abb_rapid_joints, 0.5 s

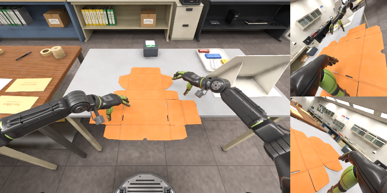R joints 39 44 -41 84 80 -34 -25, 608 -203 856, 33 30 -90, 73 53 44, 96, tips 15 -12 123, 21 101 126, 4 106 125, -13 106 121, -28 104 102. L joints 48 57 -67 119 55 -45 14, 435 131 843, 9 -10 -99, -67 73 -13, 96, tips 15 13 123, 21 -106 124, 4 -107 126, -13 -107 122, -27 -103 103. Torso joints 399. Base. Head 0 50. Camera 100 0 1363, 64 0 -77, 0 -100 0
T_ROB_R: MoveAbsJ [38.5,43.7,-40.7,84.0,79.8,-33.5,-25.5], vmax, fine, tool0;
T_ROB_R: g_MoveTo 96.0;
T_ROB_R: Set_thumb [15.3,-12.0,122.8];
T_ROB_R: Set_index [20.9,101.5,125.6];
T_ROB_R: Set_middle [4.0,106.5,125.1];
T_ROB_R: Set_ring [-12.5,106.4,121.4];
T_ROB_R: Set_little [-28.4,104.1,102.3];
T_ROB_L: MoveAbsJ [48.0,56.9,-66.7,119.0,54.9,-45.4,14.2], vmax, fine, tool0;
T_ROB_L: g_MoveTo 96.0;
T_ROB_L: Set_thumb [14.7,12.8,122.6];
T_ROB_L: Set_index [21.1,-105.6,124.3];
T_ROB_L: Set_middle [3.9,-106.7,125.7];
T_ROB_L: Set_ring [-12.5,-107.0,122.0];
T_ROB_L: Set_little [-27.5,-103.2,102.9];
Set_torso [399.1];
Set_base [0.0,0.0,0.0];
Set_head [0.0,50.1];

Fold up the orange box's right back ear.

T_ROB_R: MoveAbsJ [38.0,36.0,-27.9,66.5,113.0,-50.7,-72.2], vmax, fine, tool0;
T_ROB_R: Set_thumb [15.1,-12.0,122.7];
T_ROB_R: Set_index [21.1,105.6,123.7];
T_ROB_R: Set_middle [4.0,105.7,125.3];
T_ROB_R: Set_ring [-12.5,106.6,121.4];
T_ROB_R: Set_little [-28.4,104.3,102.2];
T_ROB_L: MoveAbsJ [55.1,40.1,-70.4,108.3,52.2,-58.5,19.3], vmax, fine, tool0;
T_ROB_L: Set_thumb [14.8,12.9,122.5];
T_ROB_L: Set_index [21.0,-104.8,124.5];
T_ROB_L: Set_middle [4.0,-106.1,125.0];
T_ROB_L: Set_ring [-12.5,-107.2,121.9];
T_ROB_L: Set_little [-27.7,-104.9,102.3];
Set_head [0.1,50.0];
